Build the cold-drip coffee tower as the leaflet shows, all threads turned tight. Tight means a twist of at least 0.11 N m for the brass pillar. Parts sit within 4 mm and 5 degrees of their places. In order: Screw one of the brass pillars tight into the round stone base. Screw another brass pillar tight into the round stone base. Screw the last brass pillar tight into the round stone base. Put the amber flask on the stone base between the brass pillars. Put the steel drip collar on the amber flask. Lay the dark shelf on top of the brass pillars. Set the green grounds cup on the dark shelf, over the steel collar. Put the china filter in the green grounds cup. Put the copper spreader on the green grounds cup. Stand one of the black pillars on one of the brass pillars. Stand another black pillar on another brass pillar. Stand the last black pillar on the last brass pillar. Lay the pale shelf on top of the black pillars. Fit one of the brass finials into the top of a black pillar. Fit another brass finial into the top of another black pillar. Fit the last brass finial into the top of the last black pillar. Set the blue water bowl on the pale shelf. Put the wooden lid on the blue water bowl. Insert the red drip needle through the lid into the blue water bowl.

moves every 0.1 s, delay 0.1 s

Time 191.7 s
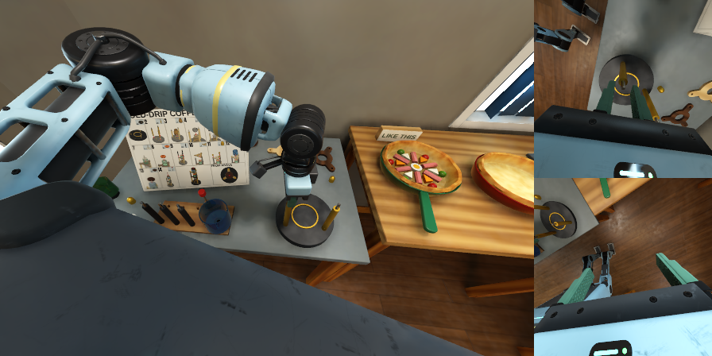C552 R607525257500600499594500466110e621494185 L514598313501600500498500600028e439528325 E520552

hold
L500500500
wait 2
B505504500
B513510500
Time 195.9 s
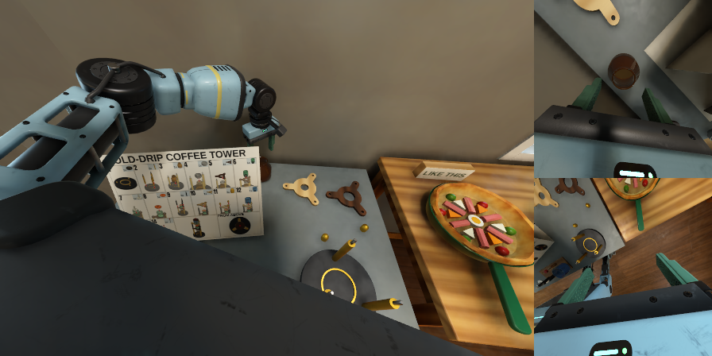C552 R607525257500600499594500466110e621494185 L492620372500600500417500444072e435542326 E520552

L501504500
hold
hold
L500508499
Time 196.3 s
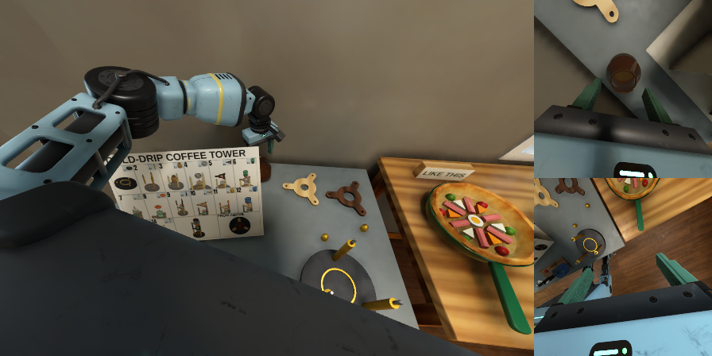C552 R607525257500600499594500466110e621494185 L492621372500600501417500444072e435543326 E520552

L500516498
L500519498
L501516500
L501509500
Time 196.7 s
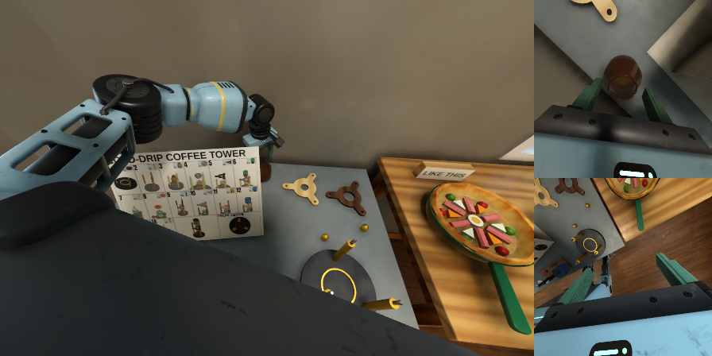C552 R607525257500600499594500466110e621494185 L492629372500600500417500445072e436547326 E520552

L500503500
hold
L500500500500499500475
L500500500
hold
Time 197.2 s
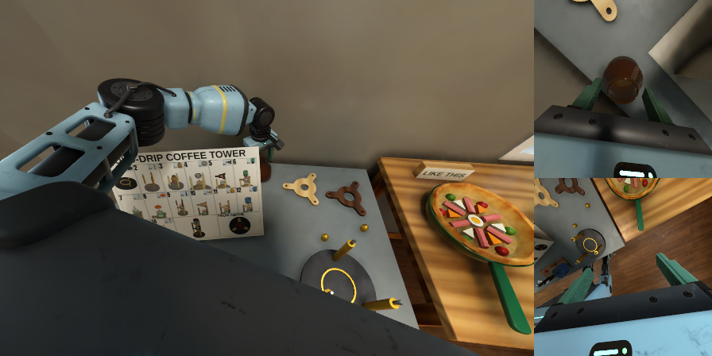C552 R607525257500600499594500466110e621494185 L492629372500600501417500444059e436548326 E520552

hold
hold
hold
L500488499500500500496
L501475498e495482500
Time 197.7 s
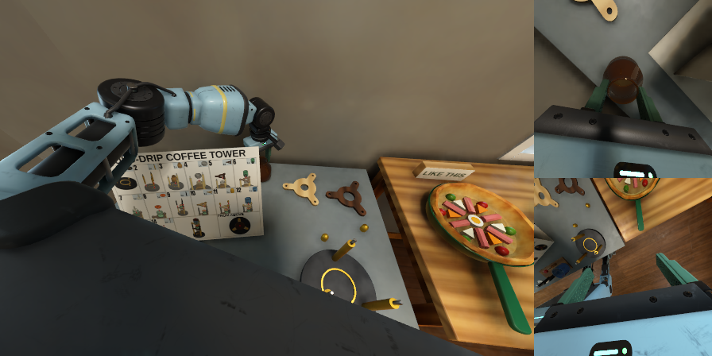C552 R607525257500600499594500466110e621494185 L492629371500600500417500444049e435547326 E520552

L505467495
L509465489500501500500
L515458482
L521451476500502500505e501471498
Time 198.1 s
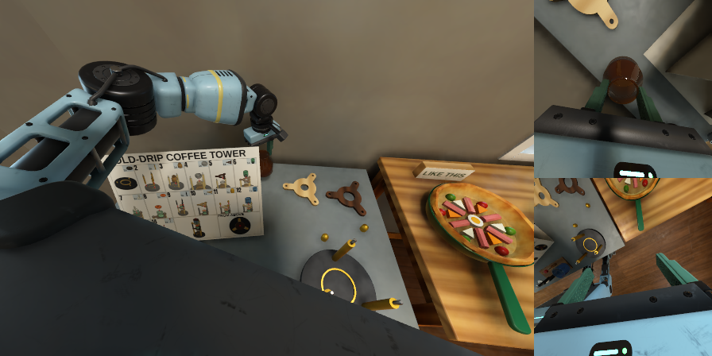C552 R607525257500600499594500466110e621494185 L496612367500600501417501445049e433537326 E520552

L526454468e506471497
L530461461499502500500e510474496
L532471456499502500500
L533479452500503500500
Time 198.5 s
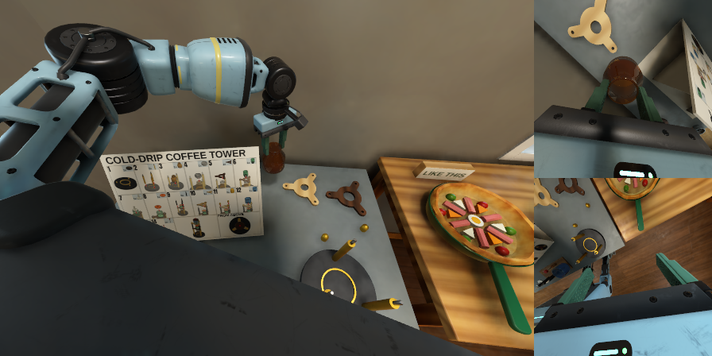C552 R607525257500600499594500466110e621494185 L507596353500600501415501447049e438526324 E520552

L533482450500503500500
L532481448500502500500e523483494
L530481447499502500500e525481492
L530481446499503500500
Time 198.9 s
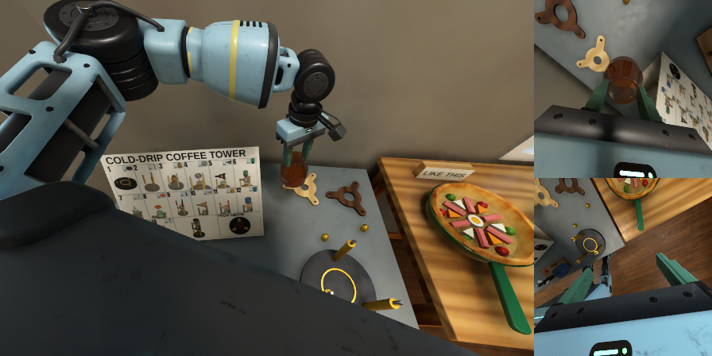C552 R607525257500600499594499466110e621493185 L522588331500600501413501450049e447519322 E520552

L527481446500503500500
L525482445500503500500
L524481445e529483486
L524483444500502500500e531482482
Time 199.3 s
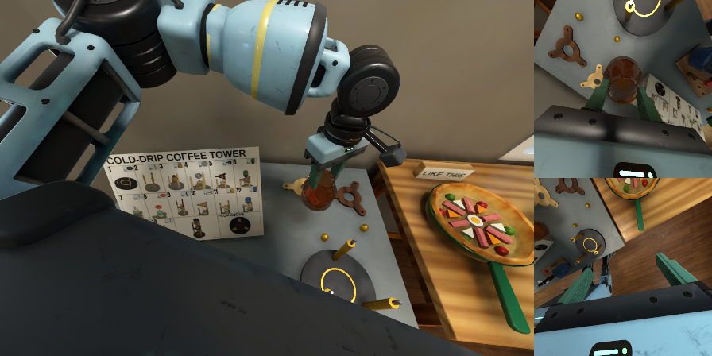C552 R607526257500600499594499466110e621493185 L534580307500600501411500454049e460513317 E520552

L523488443500503500500e531487482
L520497442499503500500e533494482
L518505446500502499500e531496482
L514521453500502499500e532504483
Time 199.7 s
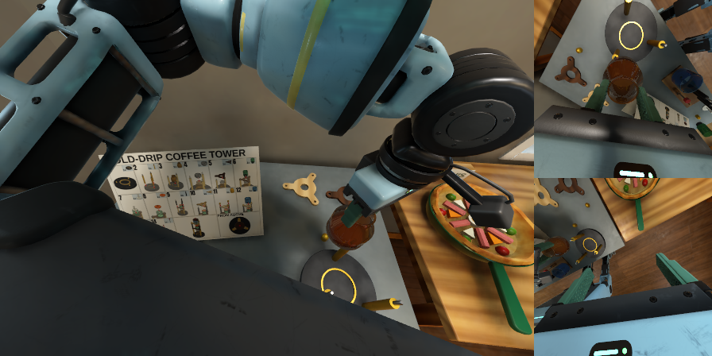C552 R607525257500600499594500466110e621494185 L545577279501600501410501457049e475509309 E520552

L508542469e526518492
L504555485499501500500e520524498
L502561492
L502560493e516539502
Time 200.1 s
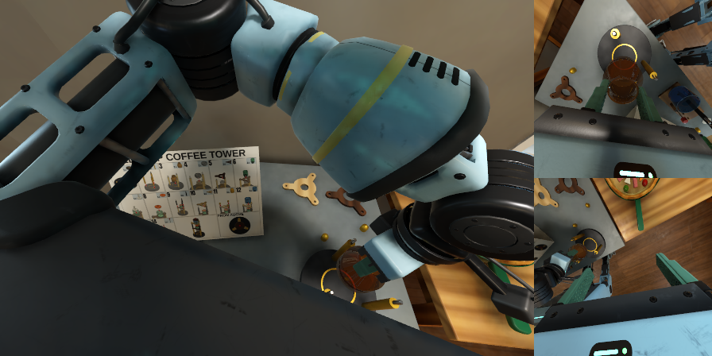C552 R607525257500600499594500466110e621494185 L547595270500600500409500458049e484518306 E520552

L501551494e512540503
L501540497e508531501
L500524499
L500512500
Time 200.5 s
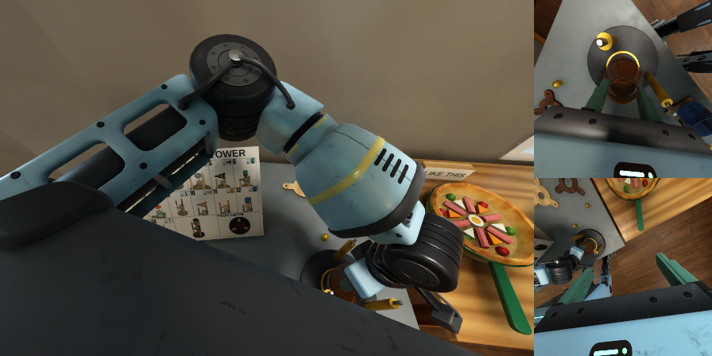C552 R607525257500600499594500466110e621493185 L548616268500600500409500459049e488531307 E520552

L500507500
L500505500
L500503500
hold
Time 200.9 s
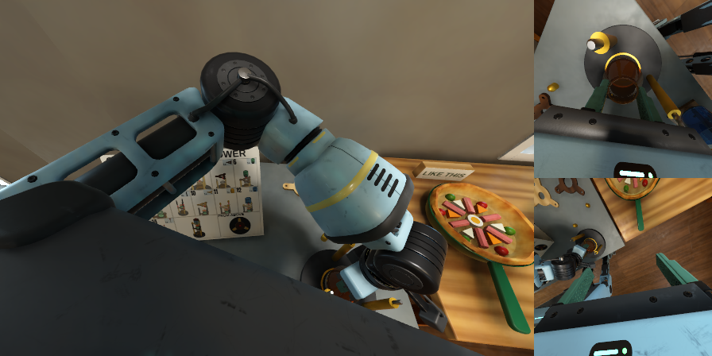C552 R607526257500600499594500466110e621494185 L548619268501600500409501459049e489533307 E520552

hold
L499500500
L499502501
L499503501
L500503500
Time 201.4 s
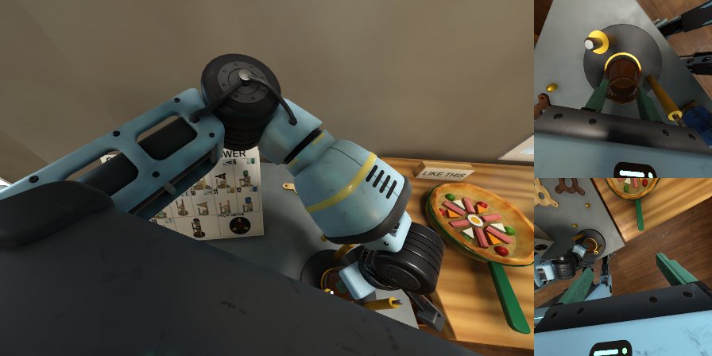C552 R607525257500600499594500466110e621494185 L547620268500600500409500459049e489534307 E520552

L500504500
L500505500
L500505500
L500503500
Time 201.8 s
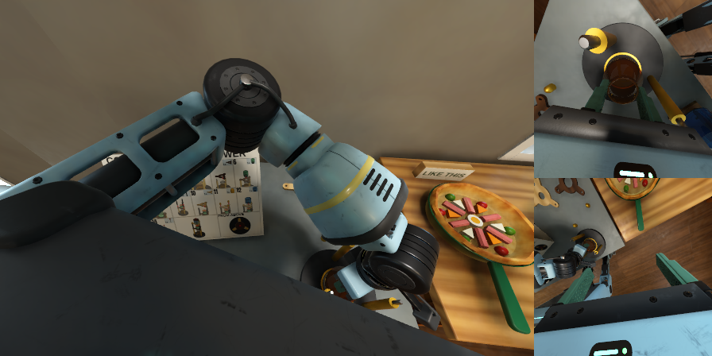C552 R607525257500600499594500466110e621494185 L547622268501600500409500459049e489535307 E520552

L500501500
hold
hold
L500501500500500500513
hold
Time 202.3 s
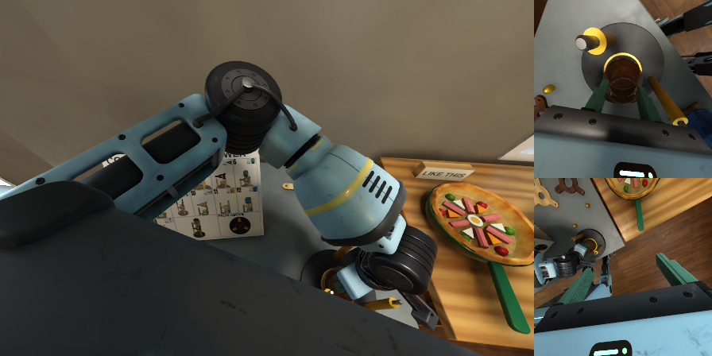C552 R607525257500600499594500466110e621494185 L547623268500600500409500459057e489535307 E520552

hold
hold
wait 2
L500486500
L499471501
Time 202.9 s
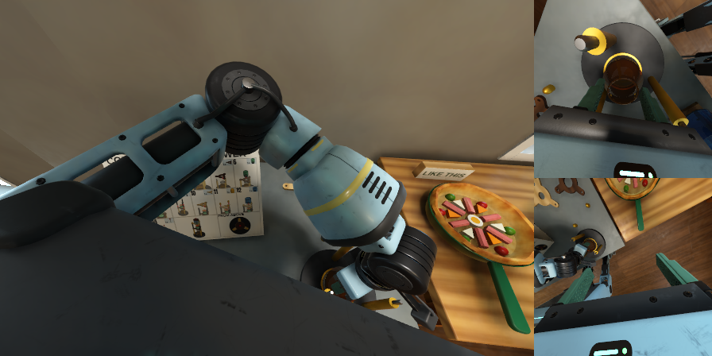C552 R607525257500600499594500466110e621494185 L547622268500600500409500459062e489534307 E520552

L496461507e488474505
L491456514500501500500
L485454525
L478457534500501500518
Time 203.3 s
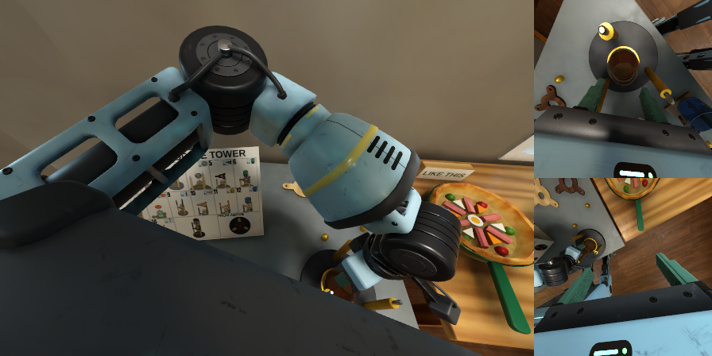C552 R607525257500600499594500466110e621494185 L543602274501600500409501459062e480523311 E520552

L471468542e455482519
L466479547e451487518
L463485549500501501500e447492517
L462486549
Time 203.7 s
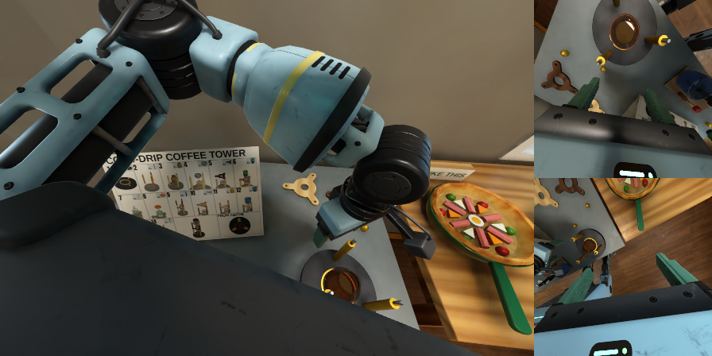C552 R607525257500600499594500466110e621494185 L531591291501600500408501460080e458517319 E520552

L462488548500501501500
L462485548
L458485545500501500500e449497502
L455485542e448497499
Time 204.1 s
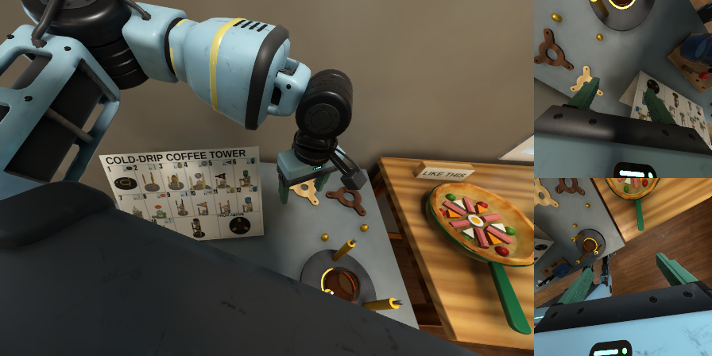C552 R607525257500600499594500466110e621494185 L511584315501600500408501462080e435517322 E520552

L453485538e450499495
L451485537500501501500e452502493
L451485537e455501490
L450487536501501500500
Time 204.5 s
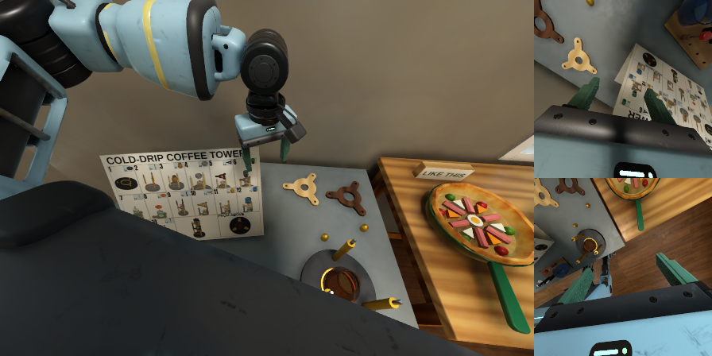C552 R607525257500600499594500466110e621494185 L493579329501600500407501463080e414517319 E520552

L447489533501501500500
L445493530500501501500
L443497527500501501500e460509482
L442501524500501500500e462509480
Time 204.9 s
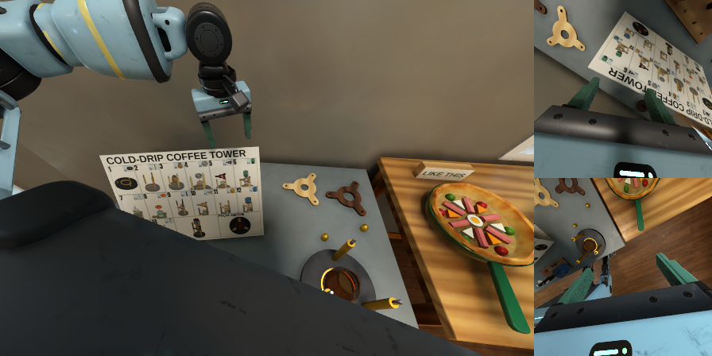C552 R607526257500600499594500466110e621494185 L466575344501600500407501464080e395521312 E520552

L442509520500501500500e463513479
L442517515
L441522512501501501500
L443525509
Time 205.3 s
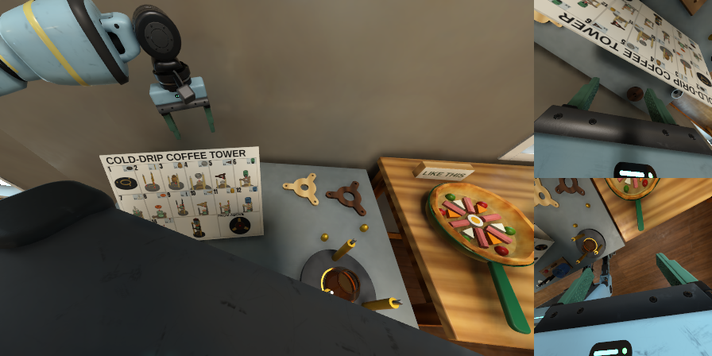C552 R607525257500600499594500466110e621494185 L440581351501600500406501466080e380529302 E520552

L443524507500501500500
L442523505500501500500
L441524502
L442523499500501501500
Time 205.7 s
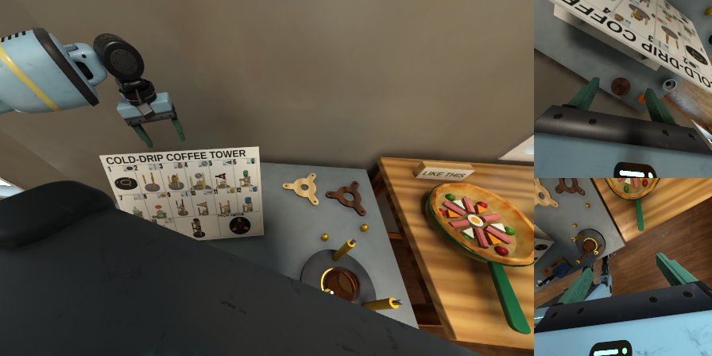C552 R607525257500600499594500466110e621494185 L417590353501600500406501467080e368537291 E520552

L442523497
L443524497500501500500
L445530496
L450537496
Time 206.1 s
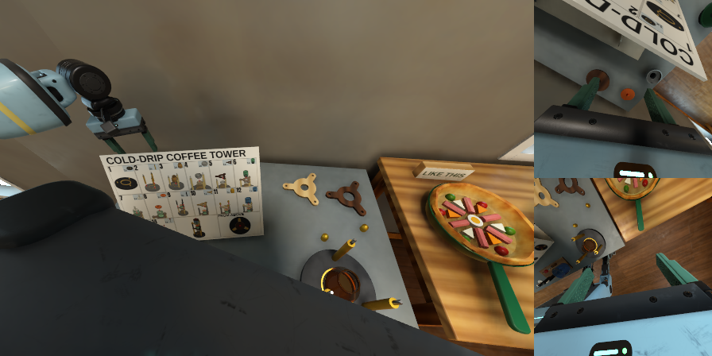C552 R607525257500600499594500466110e621494185 L391601352501600500405501469080e361543279 E520552

L457544495501501501500
L461549494
L466549493
L472546494500500500500
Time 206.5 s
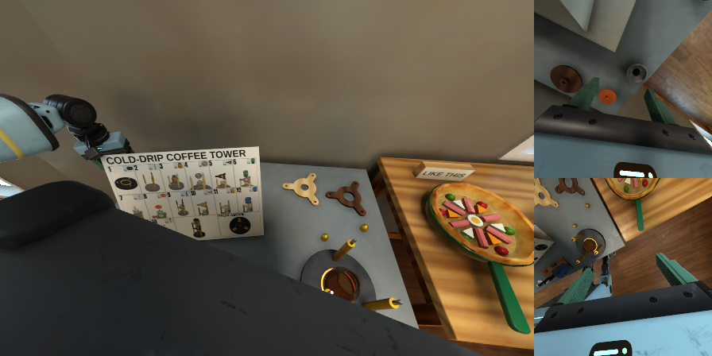C552 R607525257500600499594500466110e621494185 L373621349500600500405500470080e360545276 E520552

L484539497
L494531500
L499517500
hold
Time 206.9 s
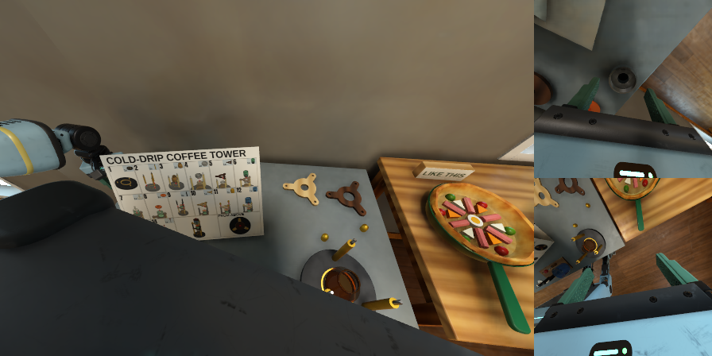C552 R607525257500600499594500466110e621494185 L366637348500600500405500470080e362546279 E520552

hold
hold
L500508501
L500517501
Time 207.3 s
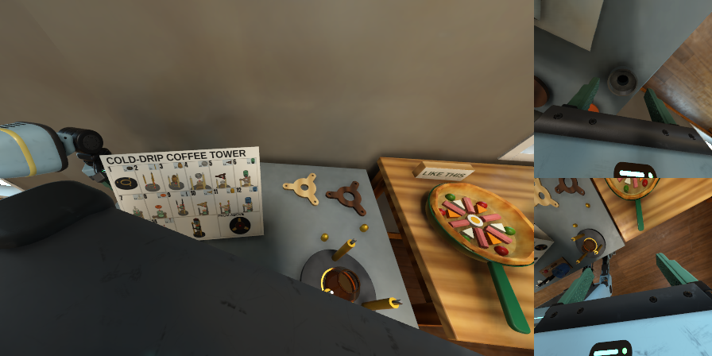C552 R607525257500600499594500466110e621494185 L366638348500600501405500470080e362546280 E520552

L501519500
L500516500
L500510500
hold
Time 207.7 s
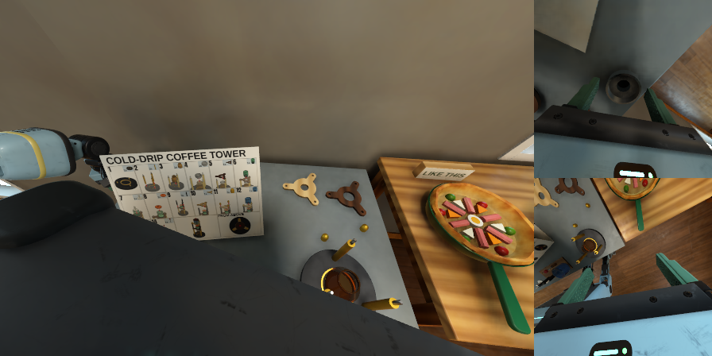C552 R607525257500600499594500466110e621494185 L366645348500600500405500470080e364548283 E520552

hold
L500500500500500500475
hold
hold
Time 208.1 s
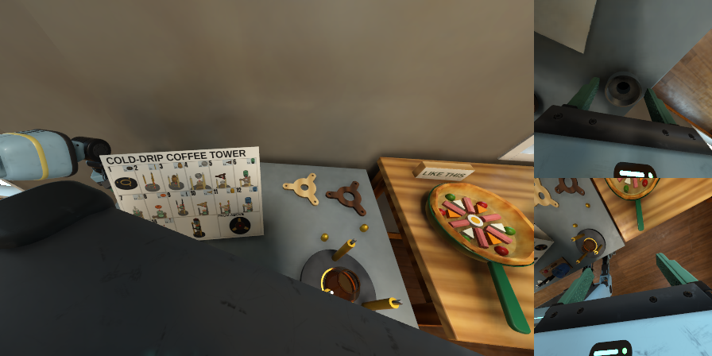C552 R607525257500600499594500466110e621494185 L366645348500600501405500470063e364548283 E520552

hold
hold
hold
L500488500500500500496
L501476500
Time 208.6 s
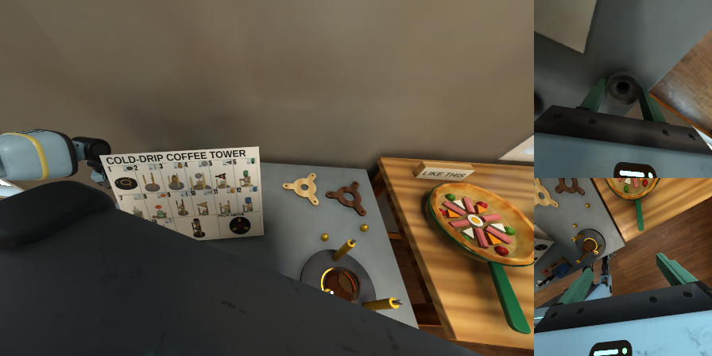C552 R607525257500600499594500466110e621494185 L366645348500600500405500470058e363547282 E520552

L503469500
L505465500500499500500
L509456501500498500500
L513448501500497500500
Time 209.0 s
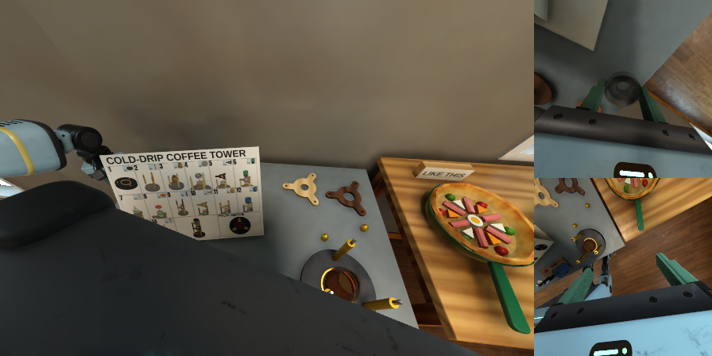C552 R607525257500600499594500466110e621494185 L368630348500600501405500469057e360545276 E520552

L516444500500496500500
L518442500499496500500
L522444500499495500500
L528446500499494500500
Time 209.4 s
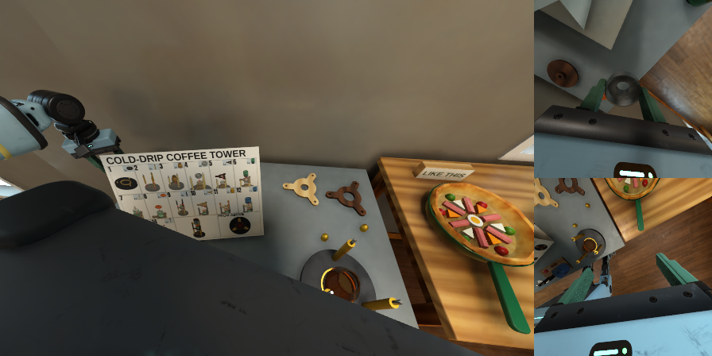C552 R607525257500600499594500466110e621494185 L375605348500600501407500463057e359544273 E520552

L532448500500493500500
L536450499500492499500
L542457498499490499500
L549466497499489500500
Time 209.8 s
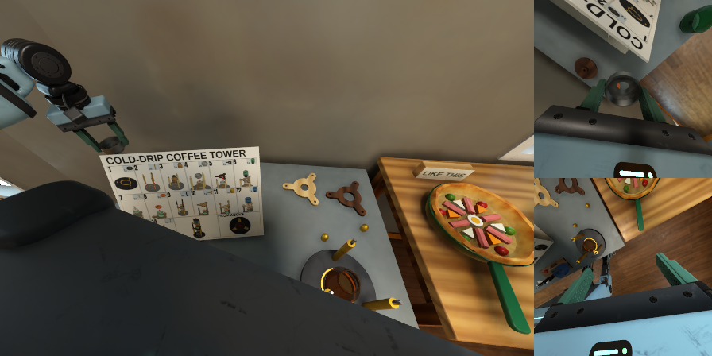C552 R607525257500600499594499466110e621494185 L390583348500600501412501452057e361541279 E520552

Re500501500 L555477495500488500500e513489523
L558486493500486500500e514487523
L561488489500485499500e516486524
L561490486500485499500
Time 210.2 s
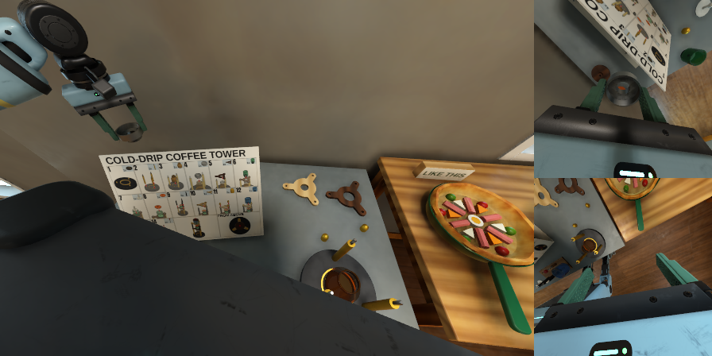C552 R607525257500600499594499466110e621493185 L415573345500600501423500436057e367536289 E520552

L559491486500485499500
L559492486499485500500
L559492486499485500500e530484530
L559494484500484499500e532483528
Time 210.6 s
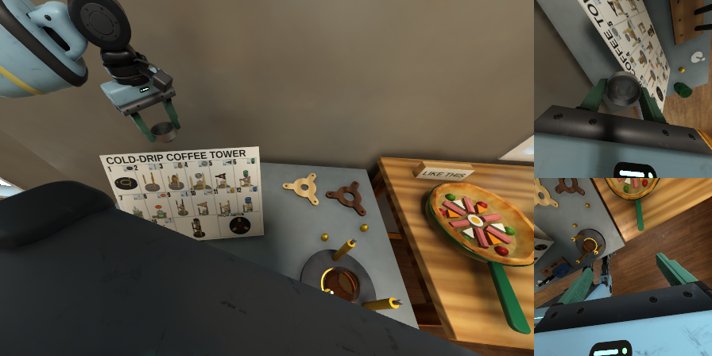C552 R607525257500600499594499466110e621494185 L444569339500600500441500419057e379530302 E520552

L557501480500485499500e533486525
L555509476500485499500e535489525
L553514473500485499500e536490522
L551516472500485500500e539492521
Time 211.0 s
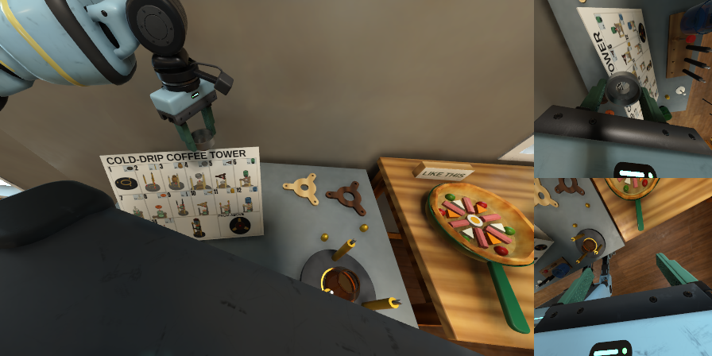C552 R607526257500600499594499466110e621494185 L466571330500600501459501409057e394524312 E520552

L550517471500485500500e543493520
L550518470500485499500e546495518
L551517470500485499500e550495516
L551517471499485499500e555497513
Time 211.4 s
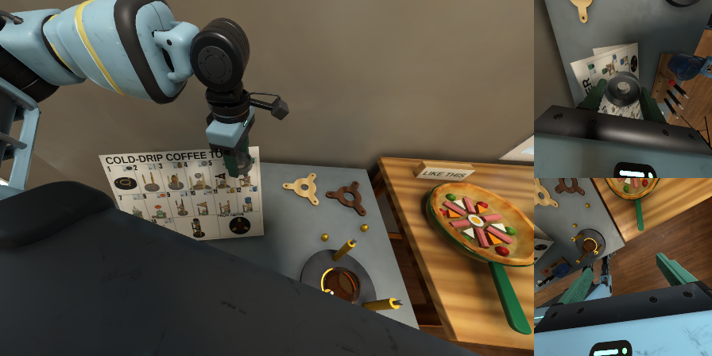C552 R607525257500600499594499466110e621493185 L488579317500600501480501402057e414521320 E520552

L551517470499485499500
L550517469500486499500
L547517465500486500500
L545517461500485500500e558501497
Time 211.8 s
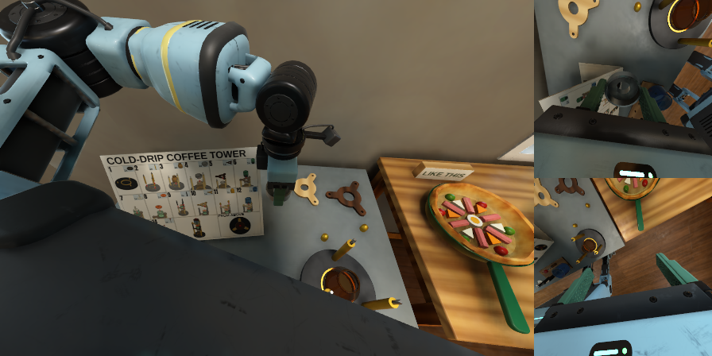C552 R607526257500600499594499466110e621494185 L511587304500600500502500400057e440522324 E520552

L543516460500486499500e557501492
L542516460500486499500e556503488
L542516459500486499500e556506484
L542518459500486500500e555508480
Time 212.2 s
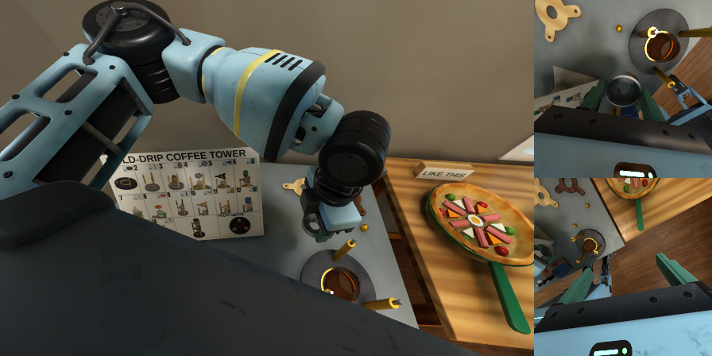C552 R607525257500600499594499466110e621493185 L532594284500600500526500403057e465523318 E520552

L539523460500487500500
L534529464500489499500
L522532476500492499500
L510529489500496499500
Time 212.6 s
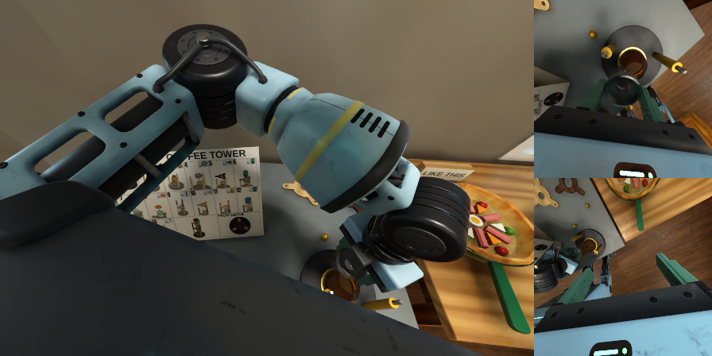C552 R607525257500600499594500466110e621494185 L546605270500600500540500408057e485530310 E520552

L503520497
L500511500
L500507500
L500506500
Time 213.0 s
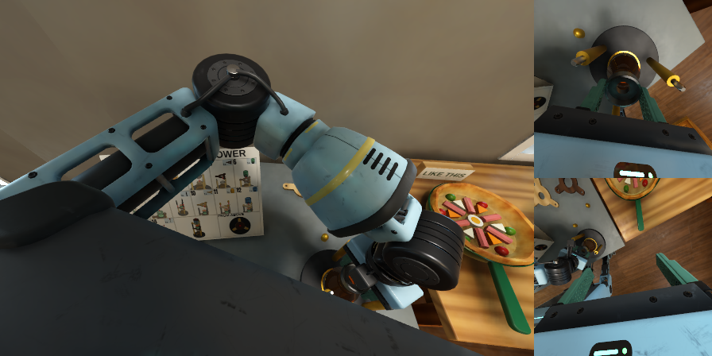C552 R607525257500600499594499466110e621494185 L547613268500600500542500409057e487534309 E520552

hold
hold
hold
L500501500
L500502499
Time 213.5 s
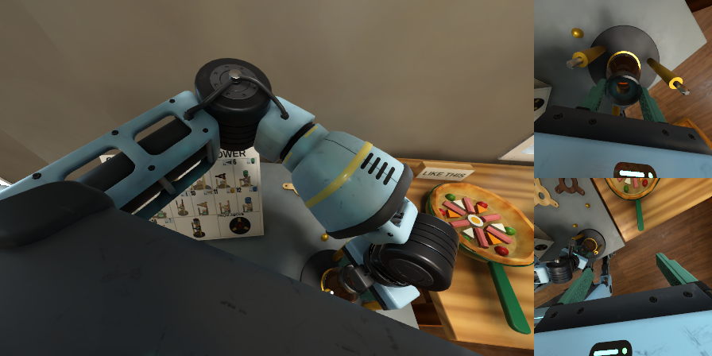C552 R607525257500600499594500466110e621494185 L547614268500600500542500409057e487535309 E520552

L500503499
L500504500e501498499
L500505500
L500505500
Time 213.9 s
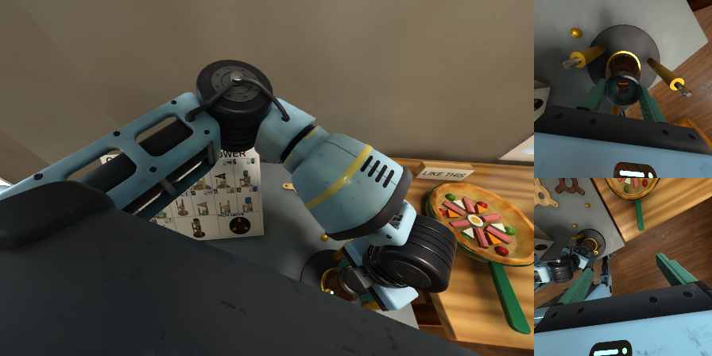C552 R607525257500600499594500466110e621494185 L547616268500600500542500409057e487535309 E520552

L500504500
hold
hold
hold
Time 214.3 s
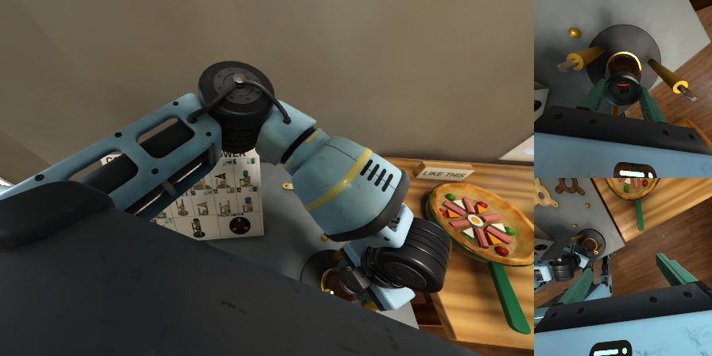C552 R607525257500600499594500466110e621494185 L547617268500600500542500409057e487536308 E520552

L500504500
L500507500
L500505500
L500502500500500500511
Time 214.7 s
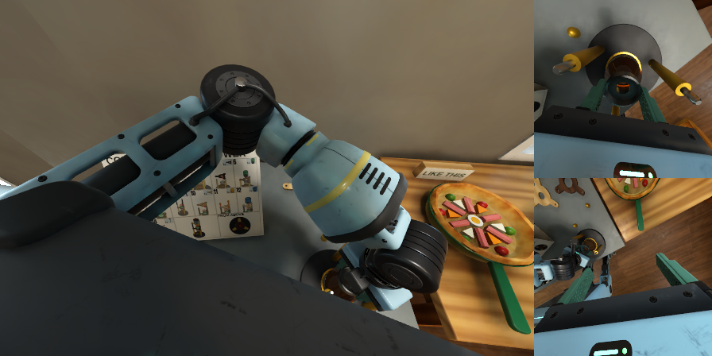C552 R607525257500600499594500466110e621494185 L547619268500600500542500409057e488537308 E520552

hold
hold
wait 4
R501501500500501501500
R502503500501502502500
